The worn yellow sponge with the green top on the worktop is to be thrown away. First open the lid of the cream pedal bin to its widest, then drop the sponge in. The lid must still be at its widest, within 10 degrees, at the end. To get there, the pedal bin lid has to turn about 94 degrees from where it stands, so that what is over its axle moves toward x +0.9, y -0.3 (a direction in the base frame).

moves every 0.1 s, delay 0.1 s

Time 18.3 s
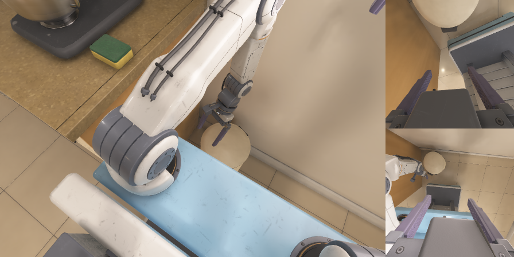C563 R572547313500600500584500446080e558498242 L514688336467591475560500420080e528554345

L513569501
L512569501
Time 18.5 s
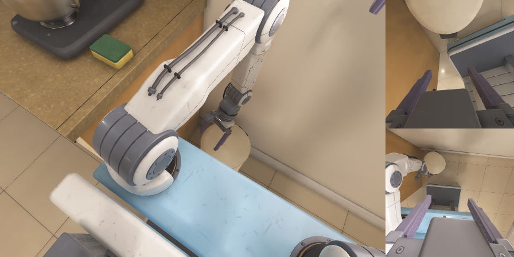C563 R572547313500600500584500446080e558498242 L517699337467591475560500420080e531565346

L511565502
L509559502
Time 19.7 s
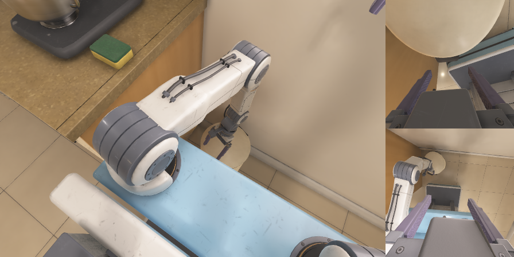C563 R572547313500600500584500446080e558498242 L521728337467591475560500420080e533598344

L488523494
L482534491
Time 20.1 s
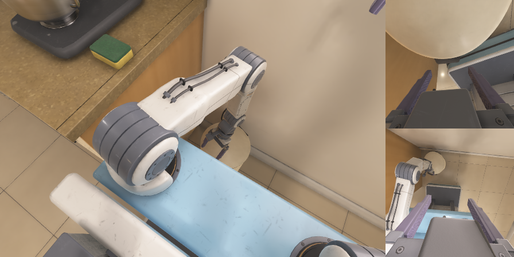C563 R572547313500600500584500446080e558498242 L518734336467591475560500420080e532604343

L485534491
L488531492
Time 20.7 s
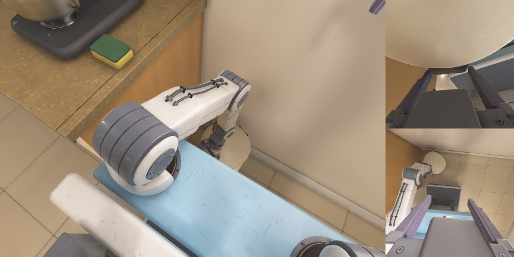C563 R572547313500600500584500446080e558498242 L511752331467591475560500420080e525622339

L498507498
L500502500
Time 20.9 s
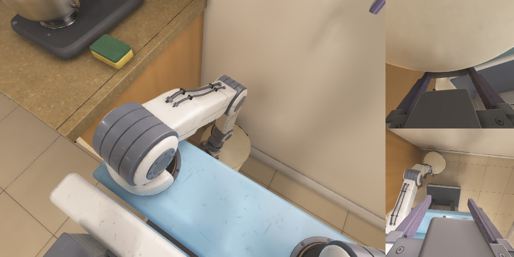C563 R572547313500600500584500446080e558498242 L510754331467591475560500420080e524623338

hold
hold
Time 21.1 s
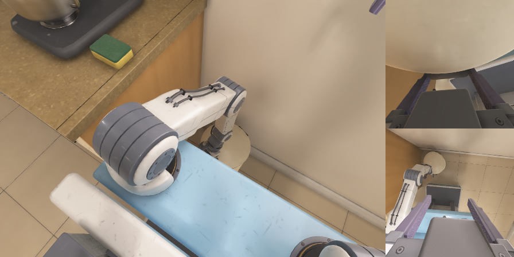C563 R572547313500600500584500446080e558498242 L510754331467591475560500420080e524623338

L500500500500500500486
hold
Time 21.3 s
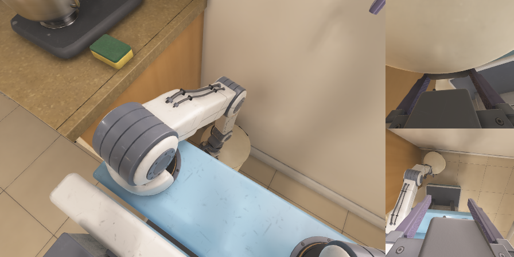C563 R572547313500600500584500446080e558498242 L510754331467591475560500420078e524623338

hold
L500500500500500500492
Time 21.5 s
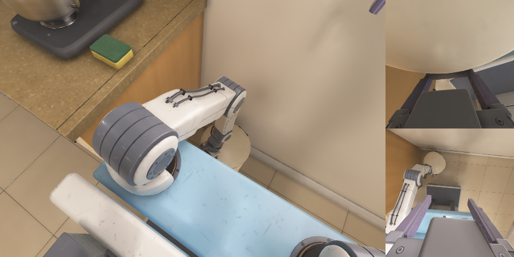C563 R572547313500600500584500446080e558498242 L510754331467591475560500420071e524623338

L500498500
L500489501
L501477501
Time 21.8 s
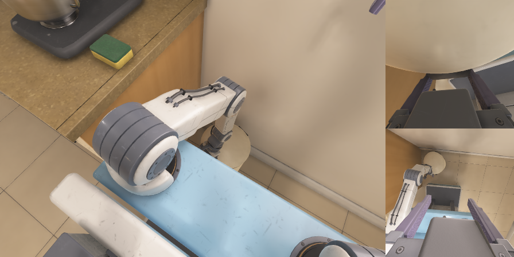C563 R572547313500600500584500446080e558498242 L510754331467591475560500420071e524623338

L503463503
L506453505
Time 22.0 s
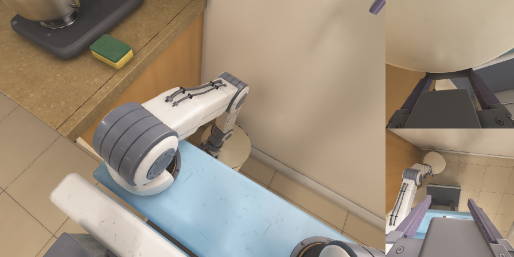C563 R572547313500600500584500446080e558498242 L510748331467591475560500420071e526617341

L510444508
L514440511
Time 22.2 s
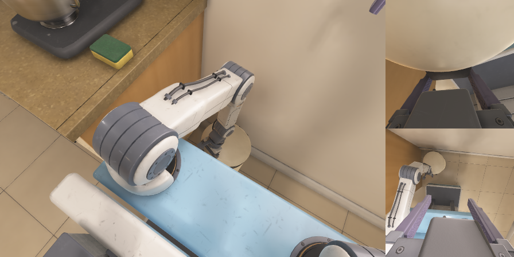C563 R572547313500600500584500446080e558498242 L511742331468591475560500420071e528613342

L518439514
L522440517
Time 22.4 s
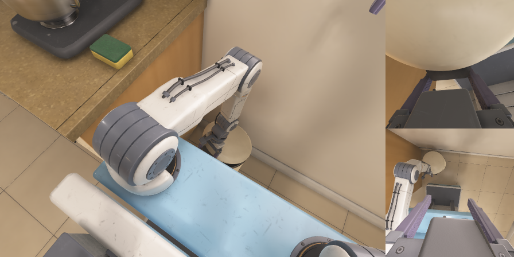C563 R572547313500600500584500446080e558498242 L513732333468591475560499420071e530603345

L526442520
L530445522501500500500
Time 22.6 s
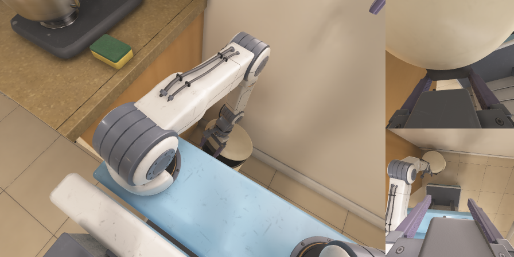C563 R572547313500600500584500446080e558498242 L518720337468591475560499420071e533589346

L534449525
L538452528502500499500
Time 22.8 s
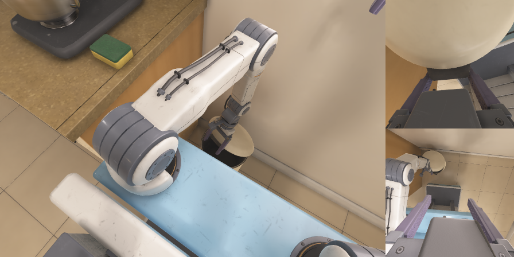C563 R572547313500600500584500446080e558498242 L522714340468591475560499420071e533585346

L542457531504500496500
L545462533506500492500
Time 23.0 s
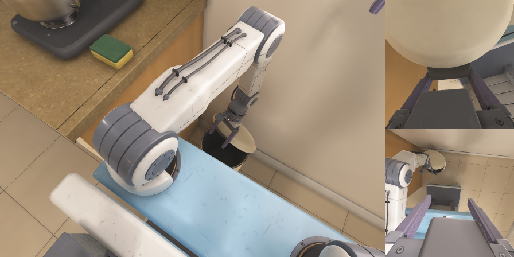C563 R572547313500600500584500446080e558498242 L528706344468592475560500420071e534578345

L545469533508501490500
L543476531509501489500
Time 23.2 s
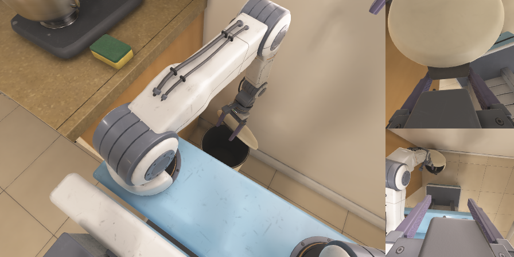C563 R572547313500600500584500446080e558498242 L537698351474594480560500420071e535570344

L536483525508501491500
L528489519506500493500
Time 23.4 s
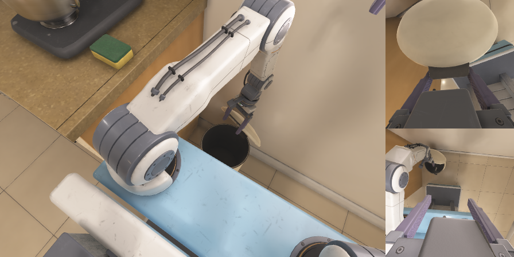C563 R572547313500600500584500446080e558498242 L543695356479597484560500420070e535567343

L517494511503500496504
hold
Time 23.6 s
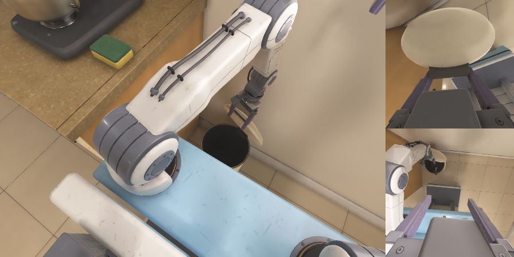C563 R572547313500600500584500446080e558498242 L546694358481597486560500420070e535566343

L504500501501500499500
hold
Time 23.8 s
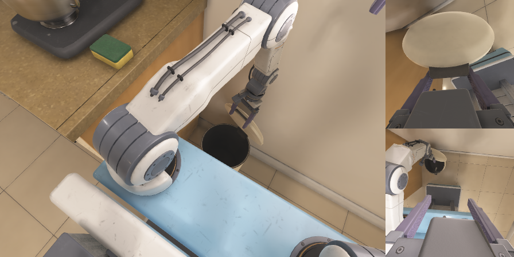C563 R572547313500600500584500446080e558498242 L547693359482598487560500420070e535566343

hold
hold
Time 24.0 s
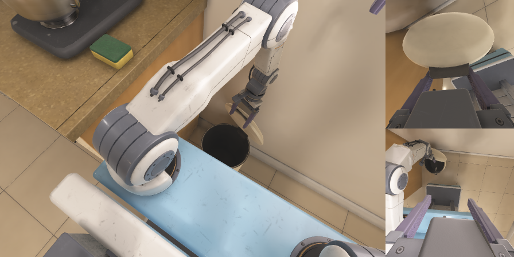C563 R572547313500600500584500446080e558498242 L547693359483598487560500420070e535566343

hold
L507498504501499498510
L515496509503499496500
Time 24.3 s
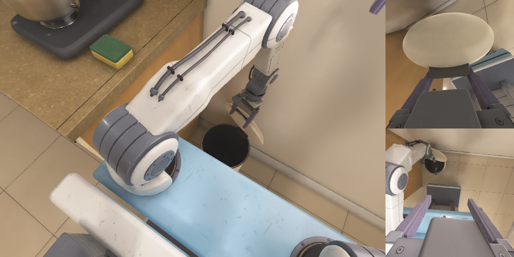C563 R572547313500600500584500446080e558498242 L547693359483598487560500420070e535566343

L524495517505500493500
L530496522506500492500
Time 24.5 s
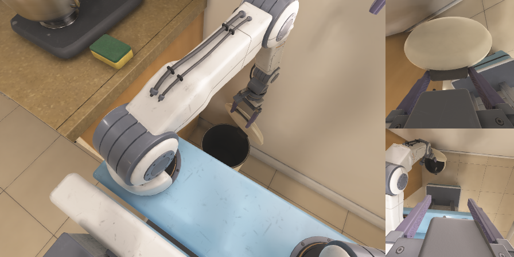C563 R572547313500600500584500446080e558498242 L550693361485598489560500420080e535565343

L533497524506500491500
L532498523506500492500
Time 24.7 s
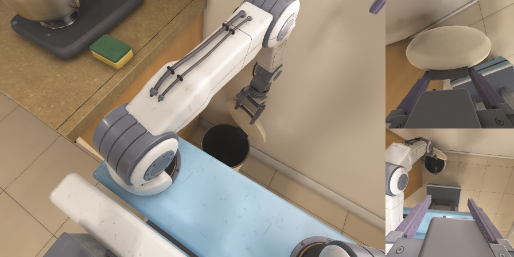C563 R572547313500600500584500446080e558498243 L556692365491599493560500420080e535566342

L528498521505500493500
L525499518504500494500
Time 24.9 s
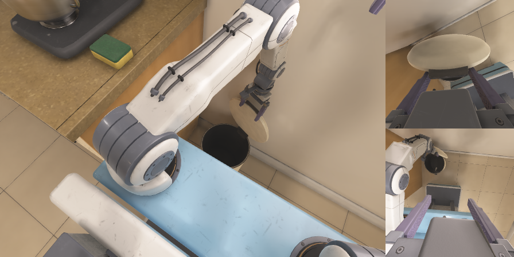C563 R572547313500600500584500446080e558498242 L561691369496600497560500420080e536567342

L520499515503500496500
L515500511502500497500
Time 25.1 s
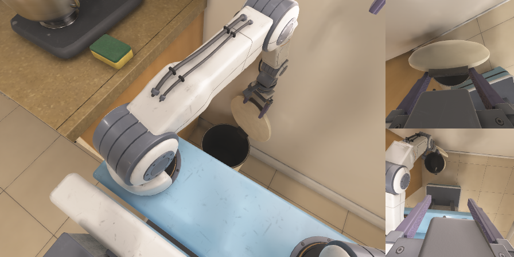C563 R572547313500600500584500446080e558498242 L564691371498600498560500420080e536567342

hold
L504500503501500499500
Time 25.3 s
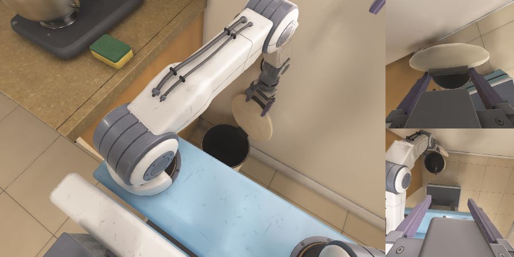C563 R572547313500600500584500446080e558498242 L567691373499600499560500420080e536569342

hold
hold
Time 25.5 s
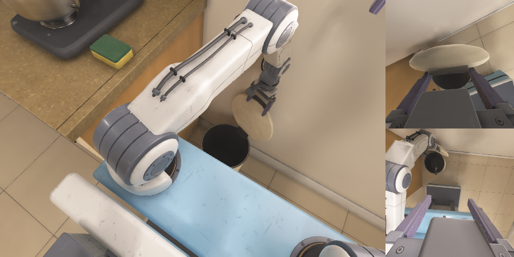C563 R572547313500600500584500446080e558498242 L567691373500600500560500420080e536569342

hold
L494490498
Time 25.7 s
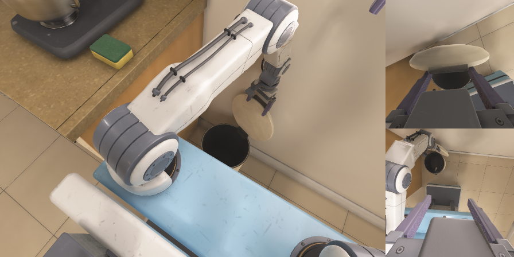C563 R572547313500600500584500446080e558498242 L567691373500600500560500420080e536569342

L486479497
L477464495
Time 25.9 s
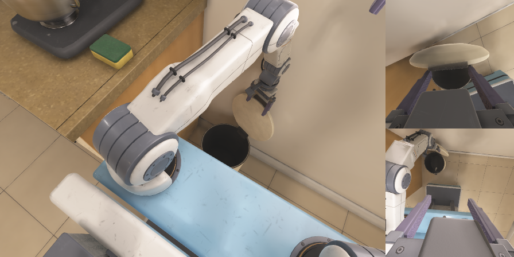C563 R572547313500600500584500446080e558498242 L566690373500600500560500420080e536568342

L469454493500499500500
L464447492501495500500
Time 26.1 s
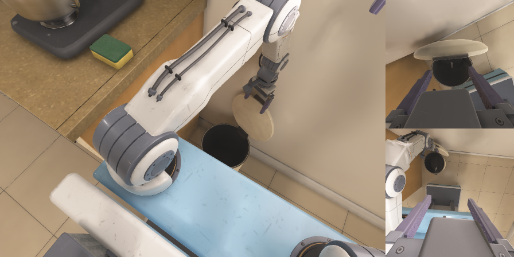C563 R572547313500600500584500446080e558498242 L563684372500600500560500420080e534562342

L461444492502489500500
L461444492503483500500
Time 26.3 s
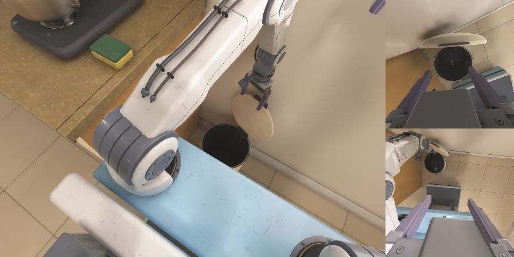C563 R572547313500600500584500446080e558498242 L555672371500600501564501423080e529547341

L461445492504479501500
L462448492504477501500
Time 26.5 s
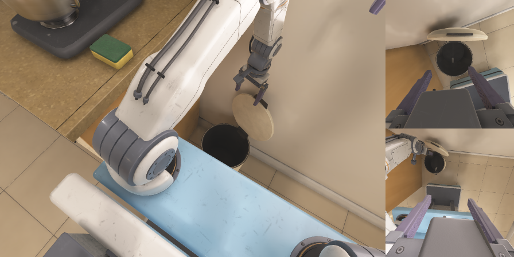C563 R572547313500600500584500446080e558498242 L548663369500600504572502431080e524537338

L463451493505477501500
L464454494505477501500
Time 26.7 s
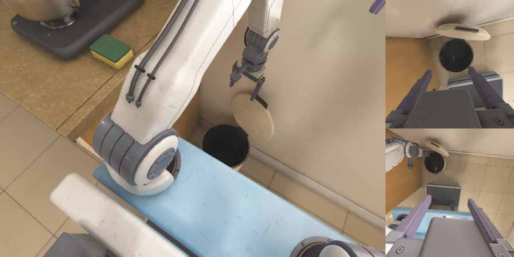C563 R572547313500600500584500446080e558498243 L542655368499600506581504441080e519528334

L466456494505476501500
L466458494505476501500
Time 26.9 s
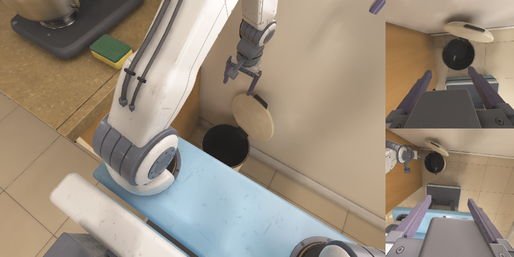C563 R572547313500600500584500446080e558498243 L538649367498600509586506450080e516525332

L467460494505476501500
L467461495505476500500
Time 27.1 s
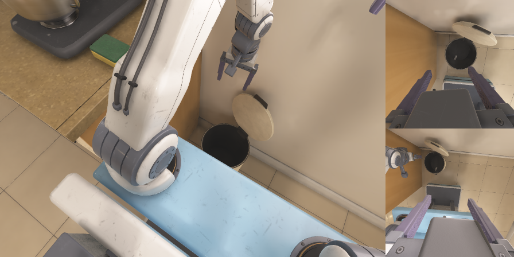C563 R572547313500600500584500446080e558498242 L531640366496599512594508466080e509516326

L467462495504476500500
L468463495504476500500
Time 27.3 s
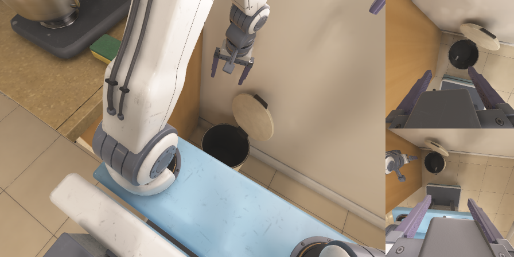C563 R572547313500600500584500446080e558498242 L525634365495599514597508479080e504511321

L467464495505476501500
L467465495505477501500
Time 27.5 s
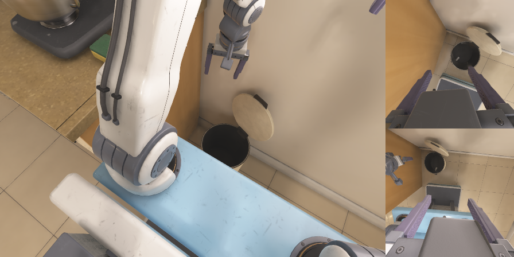C563 R572547313500600500584500446080e558498243 L520628365493599516599508493080e500507317

L466466494505477501500
L465466495505476501500
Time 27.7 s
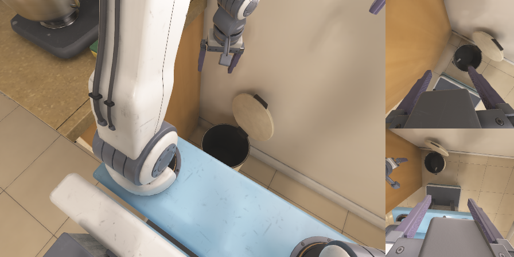C563 R572547313500600500584500446080e558498243 L514622364490598517599509506080e495504312

L465466495505476501500
L463467495505476500500
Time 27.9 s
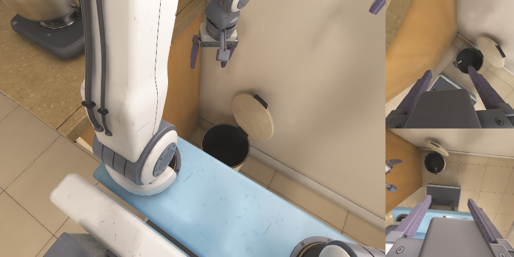C563 R572547313500600500584500446080e558498242 L509617363487597519597509521080e491502306

L462467494505476500500
L460467494505476500500
